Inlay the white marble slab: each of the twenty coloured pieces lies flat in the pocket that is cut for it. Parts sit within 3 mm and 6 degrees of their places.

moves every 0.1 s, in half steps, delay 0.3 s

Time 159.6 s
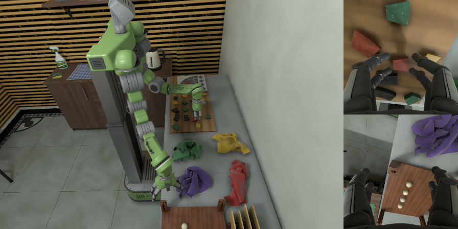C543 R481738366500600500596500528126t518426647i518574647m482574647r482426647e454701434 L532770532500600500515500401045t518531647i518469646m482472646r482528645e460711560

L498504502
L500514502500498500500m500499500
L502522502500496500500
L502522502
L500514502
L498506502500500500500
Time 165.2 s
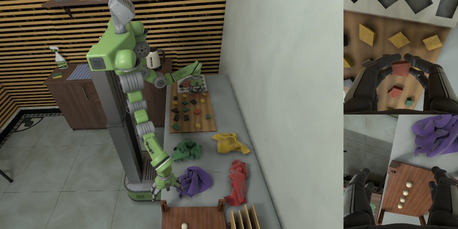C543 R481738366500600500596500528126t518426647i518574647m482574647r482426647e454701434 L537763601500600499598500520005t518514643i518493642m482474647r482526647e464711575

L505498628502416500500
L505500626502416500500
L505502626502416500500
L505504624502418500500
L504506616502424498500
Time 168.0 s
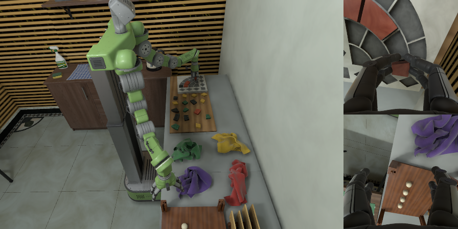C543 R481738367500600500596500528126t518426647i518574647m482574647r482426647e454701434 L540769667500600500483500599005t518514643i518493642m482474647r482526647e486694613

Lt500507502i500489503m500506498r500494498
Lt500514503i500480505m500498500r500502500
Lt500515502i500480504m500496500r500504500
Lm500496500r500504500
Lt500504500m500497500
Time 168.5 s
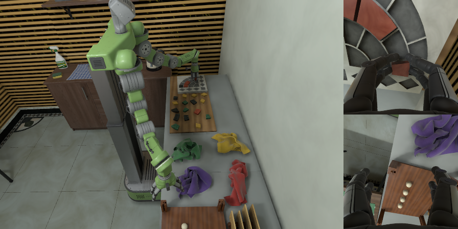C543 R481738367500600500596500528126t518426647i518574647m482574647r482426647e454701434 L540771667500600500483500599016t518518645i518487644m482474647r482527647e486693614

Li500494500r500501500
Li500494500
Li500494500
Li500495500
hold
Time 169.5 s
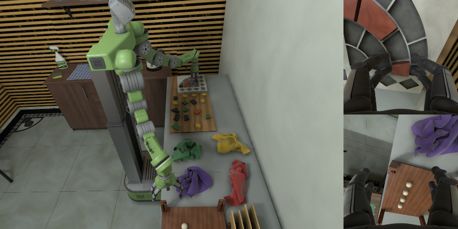C543 R481738367500600500596500528126t518426647i518574647m482574647r482426647e454701434 L540771667500600500483500599048t518530646i518466647m482469647r482531647e486693614

L495466483500506500500
L492470458500514500500t500499500i500502500m500503500r500498500
L488480423500526502500t500495499i500507498m500508498r500492498
L484490396498536502500t500499500i500502500m500503500r500498500
L484496380498542502500m500499500
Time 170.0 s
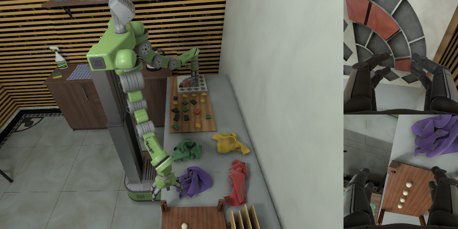C543 R481738367500600500596500528126t518426647i518574647m482574647r482426647e454701434 L540765665501600501486500599045t518531646i518469647m482469647r482531647e484695611

L485498372500544502500t500501501
L485500372500544502500
L489502373498544502500r500501500
L491502373498544502500
L495500372498544502500
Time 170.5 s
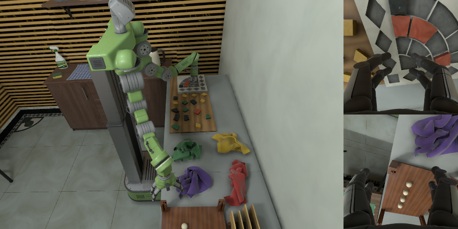C543 R481738366500600500596500528126t518426647i518574647m482574647r482426647e454701434 L536762635500600501522499598041t518529647i518472647m482472646r482528647e474708592

L497500372496544501500
L499502372496544501500
L501502373498544500500
L505500373498544500500
L505500373498544500500
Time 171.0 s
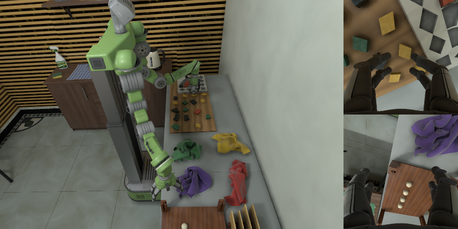C543 R481738366500600500596500528126t518426647i518574647m482574647r482426647e454701434 L535762600500600500559500581041t518529647i518472647m482471646r482529647e464713576

L495500374498544500500
L474502379498544502500
L451504387498544502500
L429508398498544500500
L419514409496542499500
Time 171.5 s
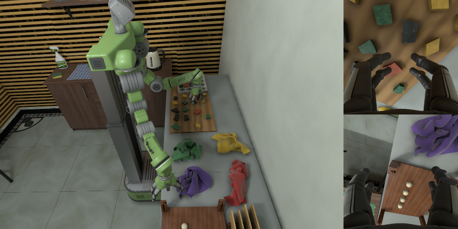C543 R481738366500600500596500528126t518426647i518574647m482574647r482426647e454701434 L535762566500600501586499551041t518529647i518472647m482471646r482529647e459714568

L421522421496538499500
L438526440498530502500
L463526464498518502500
L484520483498508502500
L495510495
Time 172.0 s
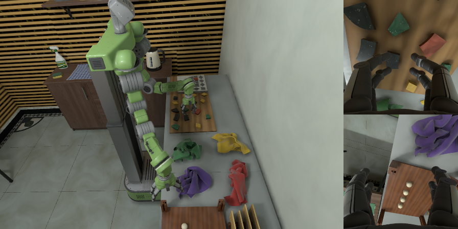C543 R481738366500600500596500528126t518426647i518574647m482574647r482426647e454701434 L516766540501600501599499515041t518529647i518472647m482471646r482529647e445716566

hold
hold
hold
hold
hold
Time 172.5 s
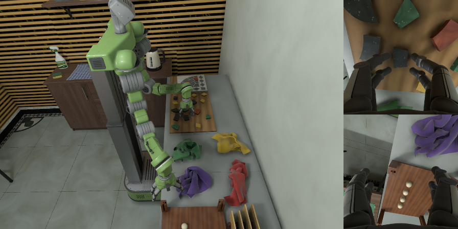C543 R481738366500600500596500528126t518426647i518574647m482574647r482426647e454701434 L513769537500600500600500510041t518529647i518472647m482471646r482529647e443717566

L497500504
hold
hold
hold
L498510502500502500500
L499520504
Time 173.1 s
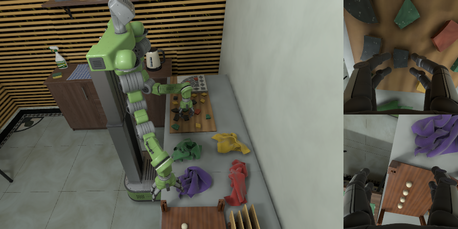C543 R481738366500600500596500528126t518426647i518574647m482574647r482426647e454701434 L513769537500600500600500510041t518529647i518472647m482471646r482529647e442717566

L499522504500502500500
L498520502
L498512502
L498504502500500498500
hold
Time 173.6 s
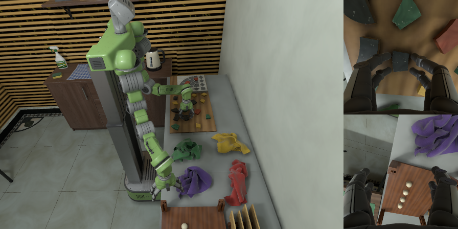C543 R481738366500600500596500528126t518426647i518574647m482574647r482426647e454701434 L513773537499600500600501508041t518529647i518472647m482471646r482529647e442718566

Lt500496500i500503500m500502500r500497500
L500498502t500494500i500505500m500505500r500495500
Lt500494500i500505500r500495500
Lt500499500i500501500m500505500r500495500
Lt500497499i500504499m500503499r500497499
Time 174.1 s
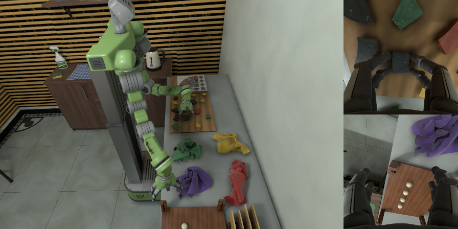C543 R481738366500600500596500528126t518426647i518574647m482574647r482426647e454701434 L513775537500600500600500508038t518526647i518473647m482472646r482527647e442718567

Lt500493498i500510498m500508498r500492498
Lt500490497i500515496m500513496r500488496
Lt500490497m500514496r500487496
Li500514495m500513496
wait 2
L498480502t500490497i500514496
L500462502
L505454509
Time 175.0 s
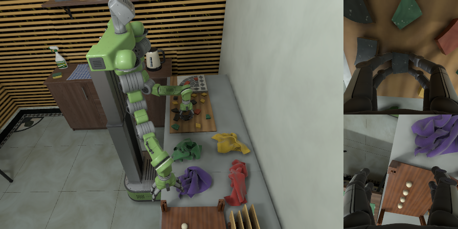C543 R481738366500600500596500528126t518426647i518574647m482574647r482426647e454701434 L513774537500600500600500508032t518524647i518475646m482476646r482524646e442718567

L515454521500502500500
L542464545500508500500
L564478571500510502500
L577488589500512502500
L578496599502514500500
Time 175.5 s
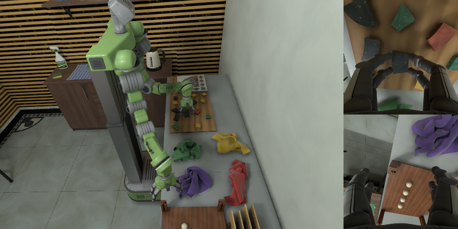C543 R481738366500600500596500528126t518426647i518574647m482574647r482426647e454701434 L515766539501600500600499508032t518523647i518475646m482476646r482524646e443716566

L562498613502514498500
L536498623502514498500
L508498631500514498500
L486498631500514498500
L472500631502516498500
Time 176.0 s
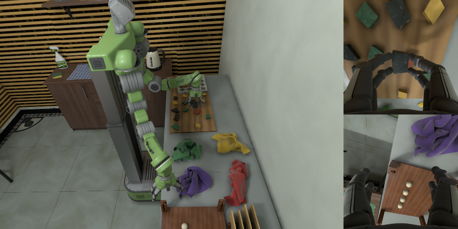C543 R481738366500600500596500528126t518426647i518574647m482574647r482426647e454701434 L534763563499600500600501496032t518523647i518475646m482476646r482524646e458713567

L464500628502516500500
L456500625502514500500
L451500622502514498500
L447500623501514496500
L445500623499514494500
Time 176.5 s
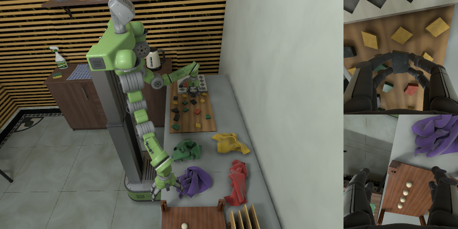C543 R481738366501600500596500528126t518426647i518574647m482574647r482426647e454701434 L531762598500600499598500482032t518523647i518475646m482476646r482524646e459711574

L445502623498514488500
L449504624497514481500
L454508616495512479500
L462510601497512481500
L475510569498508490500
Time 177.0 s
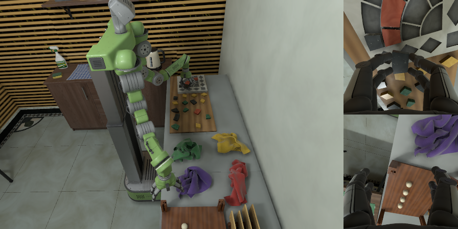C543 R481738366500600500596500528126t518426647i518574647m482574647r482426647e454700434 L518762631506600497595494469032t518523647i518475646m482476646r482524646e457710582

L486508536501504496500
L494504513
hold
hold
hold
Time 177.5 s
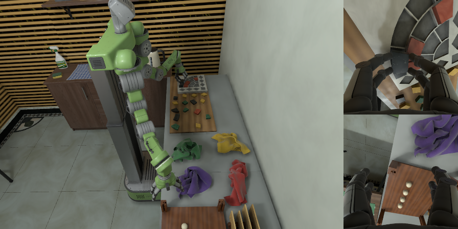C543 R481738367500600500596500528126t518426647i518574647m482574647r482426647e454700434 L510765653518598492590480462032t518523647i518475646m482476646r482524646e457708593

hold
hold
L498502500
L496504499
L494508499
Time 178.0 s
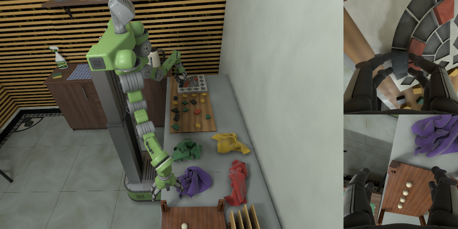C543 R481738366500600500596500528126t518426647i518574647m482574647r482426647e454701434 L510765653518598493590481461032t518523647i518475646m482476646r482524646e457708593

L496508499
L496508499
L498508500
L498508500
L498508500
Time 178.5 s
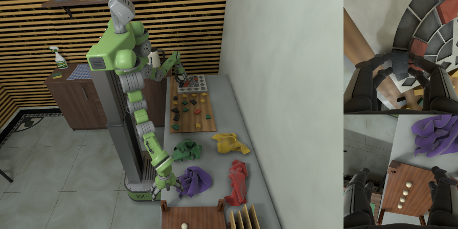C543 R481738367500600500596500528126t518426647i518574647m482574647r482426647e454701434 L509767653518598493590481461032t518523647i518475646m482476646r482524646e456709593

L498506500t500495498i500507498m500506498r500493498
Lt500499500i500501500m500501500r500499500
Lt500501500i500499500m500499500r500501500
Lt500502500i500499500m500499500r500502500
Lt500502500i500498500m500498500r500502500
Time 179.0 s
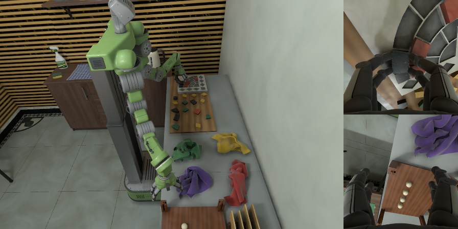C543 R481738367500600500596500528126t518426647i518574647m482574647r482426647e454701434 L509769653518598493590481461033t518524647i518475646m482475646r482524646e456710593

Lt500503500i500497500m500498500r500503500
Lt500504500i500497500m500497500r500503500
Lr500503500
Lm500498500
Li500499500
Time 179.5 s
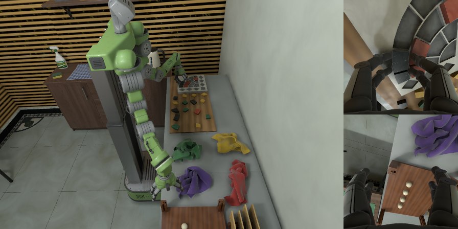C543 R481738367500600500596500528126t518426647i518574647m482574647r482426647e454701434 L509769653518598493590481461039t518527647i518472647m482473646r482527647e456710593

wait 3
L498490500
L498478500t500501500i500498500m500499500r500501500
L501472492501500504500
L508474477503502509500i500499500m500499500
L520480448507502517500
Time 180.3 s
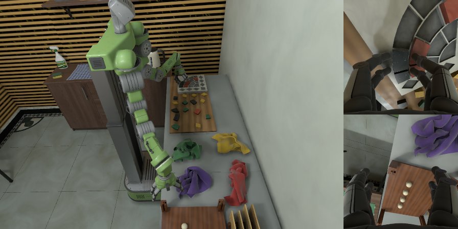C543 R481738367500600500596500528126t518426647i518574647m482574647r482426647e454701434 L509769653518598493590481461044t518530647i518470647m482470646r482530647e456709593

L531488420510504524500
L538494399509504522500
L541498391504504513500
L543500389501504506500
L543500391498504502500
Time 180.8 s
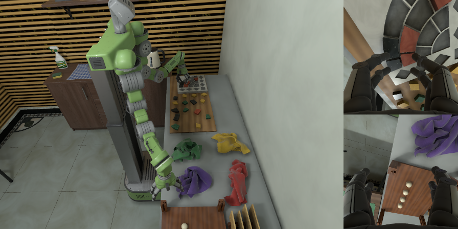C543 R481738367500600500596500528126t518426647i518574647m482574647r482426647e454701434 L513763643506600498591494459046t518531647i518469647m482469646r482531647e458709587

L545500394498504500500
L545500394498506500500
L541500391
L537500388496504497500
L532500387496504497500
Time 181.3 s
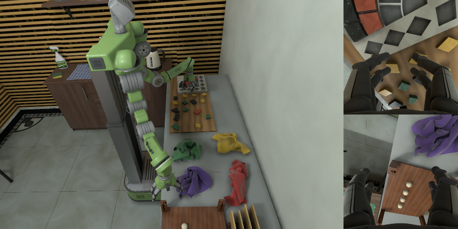C543 R481738366500600500596500528126t518426647i518574647m482574647r482426647e454701434 L525763613499600501590501456046t518531647i518469647m482469646r482531647e458710577

L524500386498504500500
L516504385498504500500
L509510386498506500500
L504518393
L502524407496504497500
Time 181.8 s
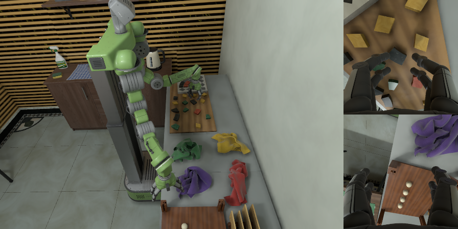C543 R481738366500600500596500528126t518426647i518574647m482574647r482426647e454701434 L535763582499600501588501452046t518531647i518469647m482469646r482531647e459711570

L502526438
L501522468
L500512490498500500500
hold
hold
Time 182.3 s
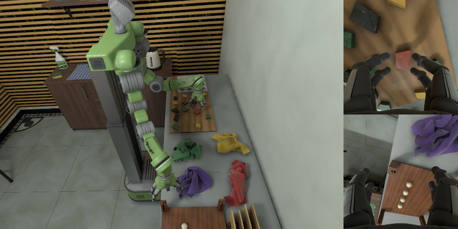C543 R481738366500600500596500528126t518426647i518574647m482574647r482426647e454701434 L537768555500600501586501449046t518531647i518469647m482469646r482531647e460713565

hold
L498510502
L498522502498500500500
L498524502
L497518504
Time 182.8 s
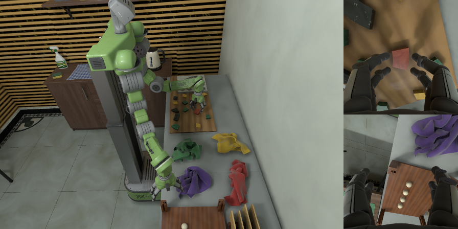C543 R481738366500600500596500528126t518426647i518574647m482574647r482426647e454701434 L537769554500600500586500449046t518531647i518469647m482469646r482531647e460713565

L498510502
L498502502
L498500502
Lt500496500i500503500m500503500r500497500
Lt500494500i500505500m500505500r500495500
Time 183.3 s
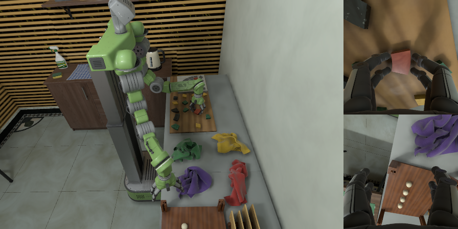C543 R481738366500600500596500528126t518426647i518574647m482574647r482426647e454701434 L537774554500600500586500449046t518531647i518469647m482469646r482531647e460715565

Lt500494500i500505500r500495500
Lt500499500i500505500m500500501r500495500
Lt500497499i500503499m500503499r500497499
Lt500493498i500508498m500509498r500493498
Lt500489497i500513496m500514496r500488496
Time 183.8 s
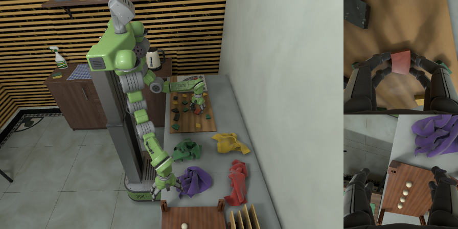C543 R481738366500600500596500528126t518426647i518574647m482574647r482426647e454701434 L537775554500600500586500449039t518527647i518472647m482472647r482528647e460715565

Lt500489497i500515496m500515496r500487496
Lm500514496
hold
Li500514496
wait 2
L498480502
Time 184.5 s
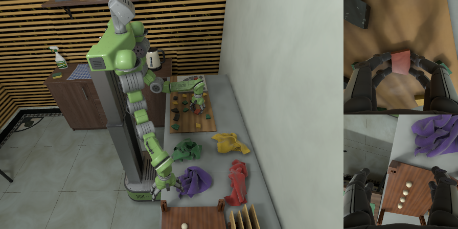C543 R481738366500600500596500528126t518426647i518574647m482574647r482426647e454701434 L537775554500600500586500449037t518526647i518473646m482473646r482526646e460715565

L497462504500498500500
L498452512500494500500
L498452528500484500500
L497464560500460500500
L496478590500436502500
L497490613500422502500
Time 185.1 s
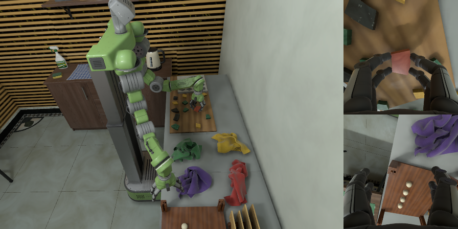C543 R481738366500600500596500528126t518426647i518574647m482574647r482426647e454701434 L536767556500600500588499452037t518526647i518473646m482473646r482526646e460713565

L495498625500416500500
L494500629502414500500
L495500627502412502500
L493500626502412502500
L492500628502412500500
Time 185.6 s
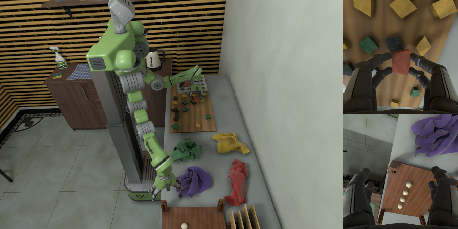C543 R481738366500600500596500528126t518426647i518574647m482574647r482426647e454701434 L536763583501600499599500515037t518526647i518473646m482473646r482526646e460713570

L494498629502412500500
L495500627502412500500
L494500629502412500500
L494500629502412500500
L495500627502412500500
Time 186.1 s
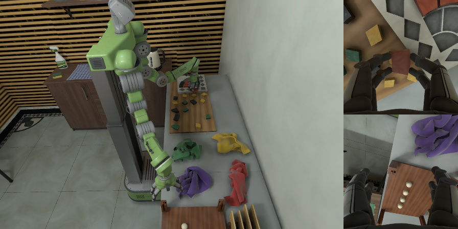C543 R481738366500600500596500528126t518426647i518574647m482574647r482426647e454701434 L534763617500600499556501583037t518526647i518473646m482473646r482526646e466712580

L495504625502414500500
L494508616502420498500
L494510602502430498500
L496512568502452498500
L499510534502474498500
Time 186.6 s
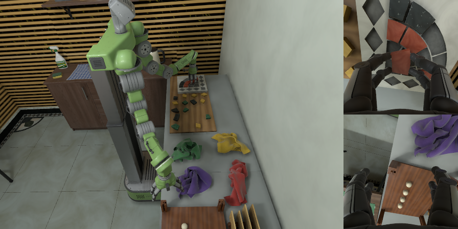C543 R481738367500600500596500528126t518426647i518574647m482574647r482426647e454700434 L533764651500600499478501597037t518526647i518473646m482473646r482526646e475707598

L498504512
L500498502502498500500
L500498498502500500500
hold
hold
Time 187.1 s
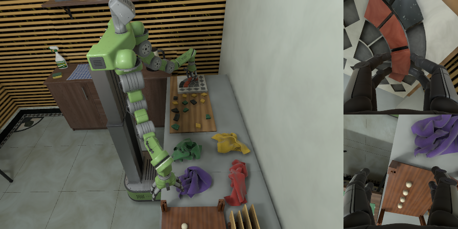C543 R481738367500600500596500528126t518426647i518574647m482574647r482426647e454701434 L533767664501600499449501586037t518526647i518473646m482473646r482526646e479701608

hold
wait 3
L498500498
L498504498
L496506499
L498506500
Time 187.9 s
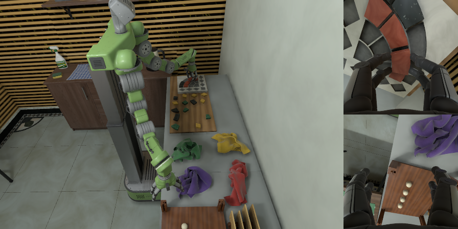C543 R481738367500600500596500528126t518426647i518574647m482574647r482426647e454701434 L533767664500600500449500586037t518526647i518473646m482473646r482526646e479701608

L498508500
L498508500
L498506500
L498506500
L498504500t500495499i500507499m500507499r500494499
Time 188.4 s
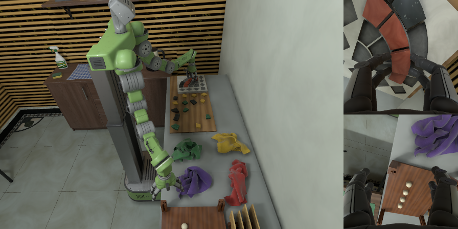C543 R481738367500600500596500528126t518426647i518574647m482574647r482426647e454701434 L533769664500600500449500586037t518526647i518473646m482473646r482526646e479701608

Lt500501500i500501500m500501500r500499500
Li500499500m500499500r500501500
Lt500501500i500499500m500499500r500501500
Lt500502500i500498500m500498500r500502500
Lt500503500i500497500m500497500r500503500
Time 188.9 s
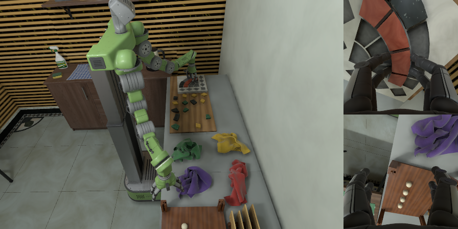C543 R481738367500600500596500528126t518426647i518574647m482574647r482426647e454701434 L533771664500600500449500586038t518527647i518472647m482472647r482527646e479701608

Lt500503500i500496500m500497500r500503500
Lt500503500i500498500m500498500
hold
Lr500501500
hold
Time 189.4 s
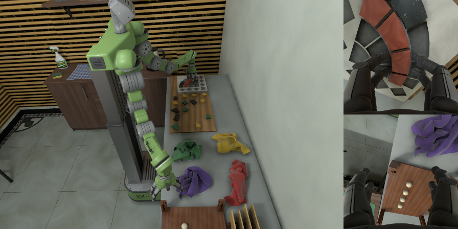C543 R481738367500600500596500528126t518426647i518574647m482574647r482426647e454701434 L533771664500600500449500586047t518531647i518468647m482469647r482530647e479701608

hold
L498486500
L498474498
L498468490500504500500
L498468473500508500500t500496500i500503500m500503500r500497500
L499474441500516500500t500491500i500509500m500509500r500492500
L502484409500526502500t500497500i500502500m500502500r500498500
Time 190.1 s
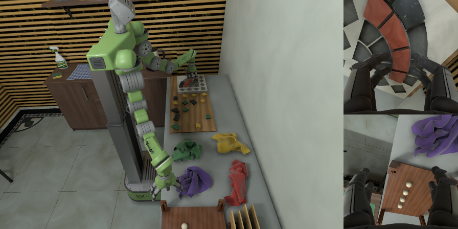C543 R481738367500600500596500528126t518426647i518574647m482574647r482426647e454701434 L533767663500600500449500586048t518532647i518468647m482468647r482531647e479701608

L501494387500534502500t500494498i500508498m500508498r500492498
L503498377500538500500t500497500i500503500m500502500r500498500
L503500375498538500500t500495500i500505500m500504500r500496500
L503500375498538502500i500503501m500503501r500497501
L501502373498538502500i500502500m500502500r500498500
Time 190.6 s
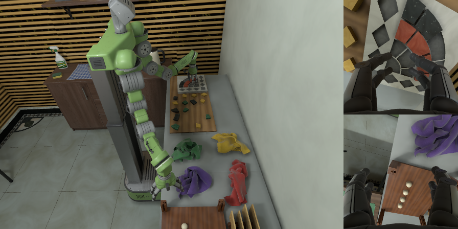C543 R481738367500600500596500528126t518426647i518574647m482574647r482426647e454701434 L533763642500600501469499595033t518524646i518475646m482476646r482524646e474708596

L503502373498538502500t500495498i500508498m500508498r500493498
L503502375498538502500t500499500i500502500m500502500r500499500
L505500375498538500500t500496499i500505499m500505499r500495499
L505500375498538500500t500502501i500497501m500498501r500501501
L505500375498538500500
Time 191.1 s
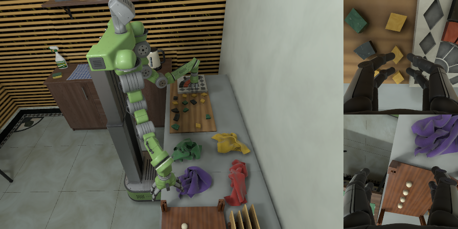C543 R481738366500600500596500528126t518426647i518574647m482574647r482426647e454701434 L535763608500600501504499600021t518519646i518482646m482482646r482519645e465714579

L503502375498538500500r500502501
L503500375498538500500i500499500
L499500374498538502500
L495500374498538502500
L495500376496538499500
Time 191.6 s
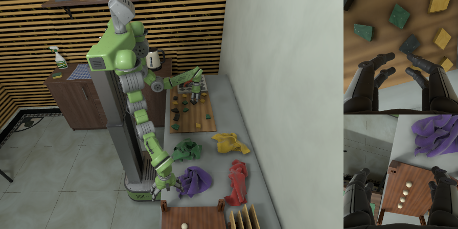C543 R481738366500600500596500528126t518426647i518574647m482574647r482426647e454701434 L536763574500600501539498592024t518520647i518480647m482481646r482519646e460716569

L495502376496538499500
L495506376498538500500
L495510376498536500500
L496518384498534500500
L493524400498530500500
